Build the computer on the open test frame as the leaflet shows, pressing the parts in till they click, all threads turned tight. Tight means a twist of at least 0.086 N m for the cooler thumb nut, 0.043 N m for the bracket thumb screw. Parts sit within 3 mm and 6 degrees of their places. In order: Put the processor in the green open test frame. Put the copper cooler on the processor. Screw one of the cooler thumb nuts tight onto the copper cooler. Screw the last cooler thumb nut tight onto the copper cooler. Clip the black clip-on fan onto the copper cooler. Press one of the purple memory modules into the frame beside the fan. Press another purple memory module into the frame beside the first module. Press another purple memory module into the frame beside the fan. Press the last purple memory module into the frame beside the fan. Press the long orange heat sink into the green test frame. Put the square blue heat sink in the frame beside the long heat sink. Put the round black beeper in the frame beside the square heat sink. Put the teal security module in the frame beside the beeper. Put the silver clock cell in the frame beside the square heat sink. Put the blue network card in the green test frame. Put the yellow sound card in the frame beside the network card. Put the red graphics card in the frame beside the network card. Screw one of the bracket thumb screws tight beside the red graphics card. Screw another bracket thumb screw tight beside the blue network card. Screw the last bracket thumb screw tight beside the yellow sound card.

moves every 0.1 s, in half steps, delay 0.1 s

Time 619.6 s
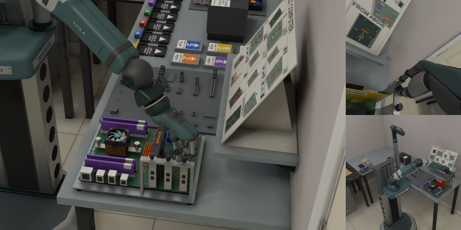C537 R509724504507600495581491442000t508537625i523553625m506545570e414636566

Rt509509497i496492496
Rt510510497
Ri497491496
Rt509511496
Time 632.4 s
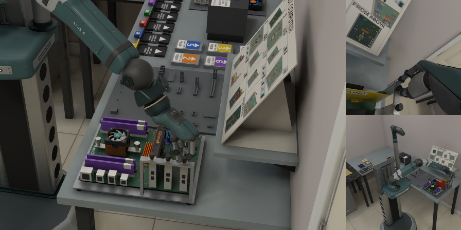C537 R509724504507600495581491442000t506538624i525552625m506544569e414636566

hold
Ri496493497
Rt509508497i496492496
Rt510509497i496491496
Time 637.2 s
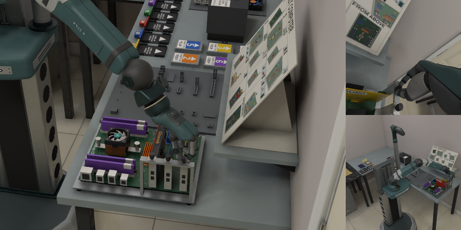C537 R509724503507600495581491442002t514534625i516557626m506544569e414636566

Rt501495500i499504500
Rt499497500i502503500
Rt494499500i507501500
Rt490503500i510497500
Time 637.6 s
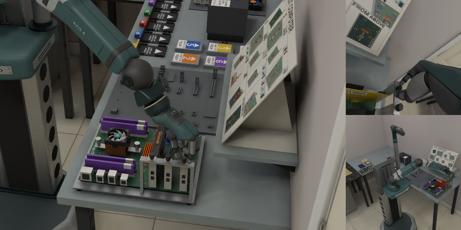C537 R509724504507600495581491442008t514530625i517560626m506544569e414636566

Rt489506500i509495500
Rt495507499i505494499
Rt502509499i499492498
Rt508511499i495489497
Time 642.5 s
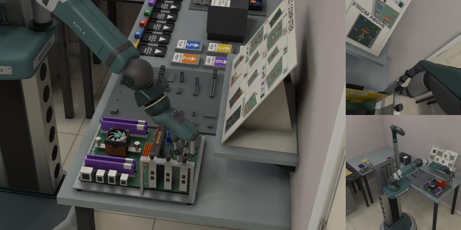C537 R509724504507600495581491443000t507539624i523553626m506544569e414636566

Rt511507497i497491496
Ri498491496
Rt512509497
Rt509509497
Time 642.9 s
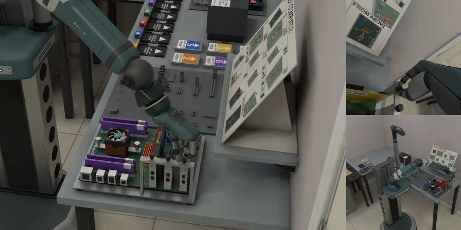C537 R509724504507600495581491443000t507536624i518555625m506544569e414636566

Rt509505499i500494498
Rt507497501i499502500
Rt507493501i499506500
hold
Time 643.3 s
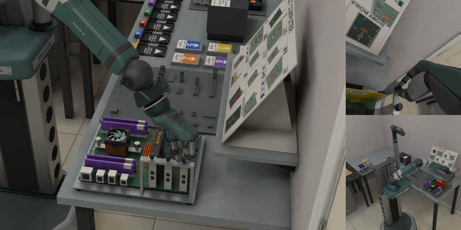C537 R509724503507600495581491442002t512534624i516557626m506544569e414636566

Rt502496500
Rt499498500
Ri501500500
Rt500501500i500501500
Rm500499503
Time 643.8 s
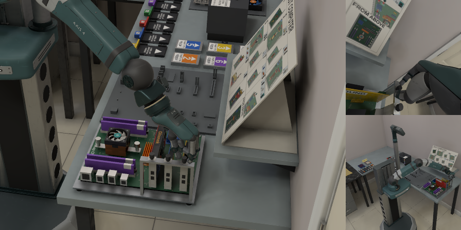C537 R509724504507600495581491442009t515529624i516561625m506544569e414636566

Ri499502500m500499504
Rt500501500i499499500m500499504
Rt500505500i500495500
Rm500500501
Rt500505500i501495500
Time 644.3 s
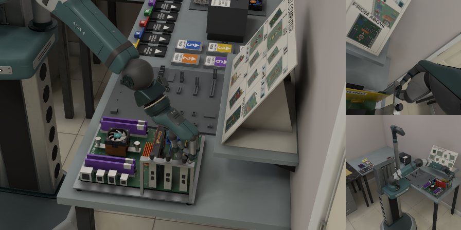C537 R509724504507600495581491442006t515531624i516561626m506543574e414636566

Rt500499500i501495500
Rt500504499i500496499
Rt501508497i501493497m500500498
Rt501512496i502491496m500500497
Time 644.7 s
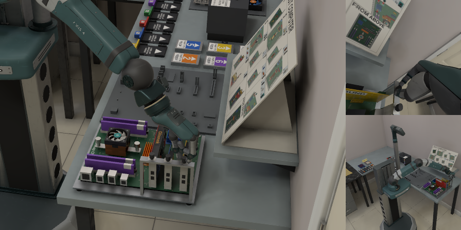C537 R509724504507600495581491442003t515532625i516557626m506543574e414636566

Rm500500497
Ri501490497m500500497
Rm500500497
Rm500500497
hold
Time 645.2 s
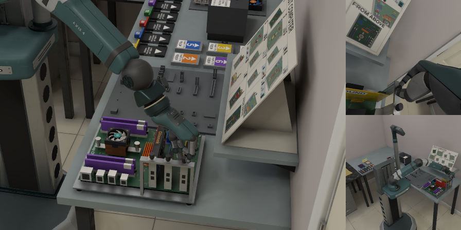C537 R509724504507600495581491442001t516534624i516557626m507543569e414636566

Rm500500497
hold
hold
Rm500500497
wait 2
Ri502490496m500501499
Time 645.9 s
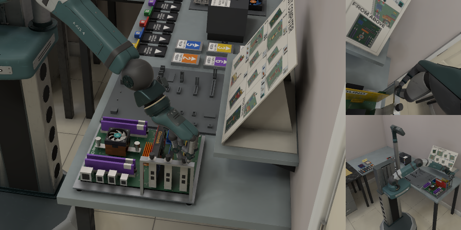C537 R509724504507600495581491442001t516534624i516556626m507544564e414636566

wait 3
Rt501509497i501491497m500500501
Rt500499500i500501500m500500502
Rt500495500i501505500m500500503
Rt497496500i504504500
Rt492499500i507501500m500500502
Rt489504500i509497500m500500502
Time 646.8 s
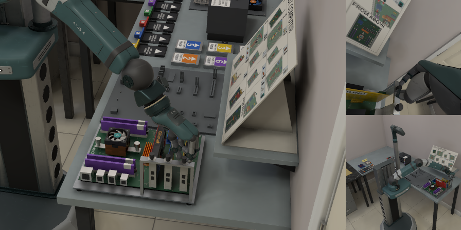C537 R509724504507600495581491442008t514530624i519560625m507545566e414636566

Rt490506500i508495500
Rt497507500i503493500m500500502
Rt504509499i497491498
Rt509511498i494488496
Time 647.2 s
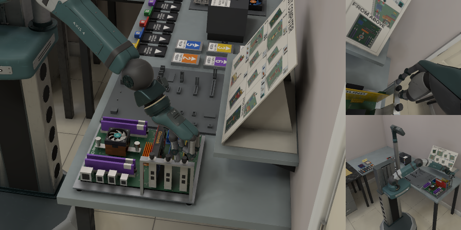C537 R509724504507600495581491442000t504535624i528556626m507545568e414636566

Rt510507499i495492497
Rt510506499
Ri497493497m500500501
Rt510507498i497492497
Rt511507497i497492496
Ri497492496
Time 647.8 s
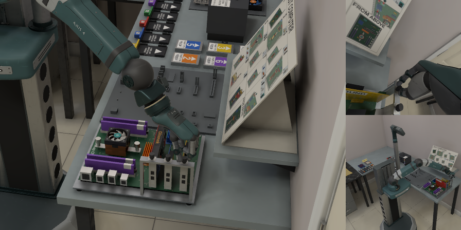C537 R509724504507600495581491443000t507538623i522553625m507545570e414636566

Rt512508497i496491496
hold
Rt512509497
Rt509497501i499501500
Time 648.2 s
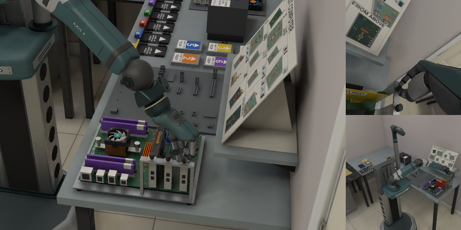C537 R509724503507600495581491442000t509537623i516555625m507545570e414636566

Rt507494501i499504500
Rt507492501i499506500
Rt502496500i501504500
Rt495499500i506501500
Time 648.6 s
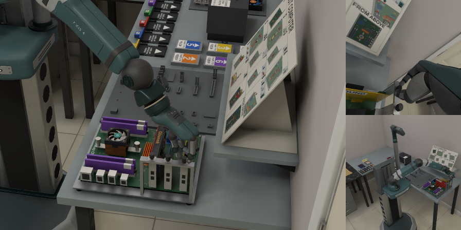C537 R509724504507600495581491443008t516530624i516560625m507545570e414636566

Rt490503500i510498500
Rt489505500i510495500
Rt494506500i506494500
Rt501508500i500492499
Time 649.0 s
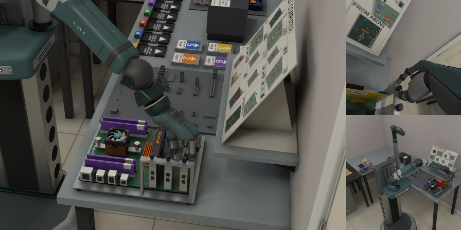C537 R509724504507600495581491442003t505533624i527557626m507545570e414636566

Rt507511499i495489497
Rt509511498i494488496
Rt510506499i496493497
Ri496493497
Rt509507498
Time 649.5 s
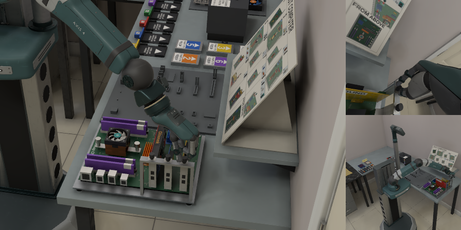C537 R509724504507600495581491443000t507537624i523552625m507545570e414636566

Rt510507497i496492496
Rt511508497
Ri497492496
Rt512509497i497492496
Rt513510497
hold
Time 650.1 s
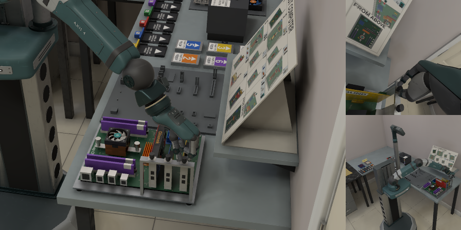C537 R509724504507600495582491443000t508535624i519554625m507545570e414636566

Rt508508498i500492497
Rt506501499i499500499
Rt506495500i498505500
Ri499505500
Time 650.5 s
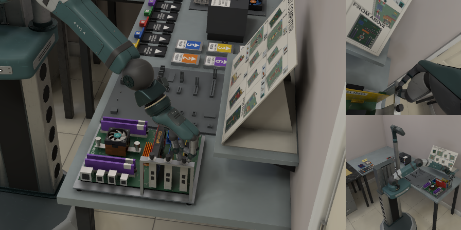C537 R509724504507600495581491443002t511534624i517556625m507545570e414636566

hold
Rt500498500
hold
Rt500501500
Rt500501500i500501500m500500502
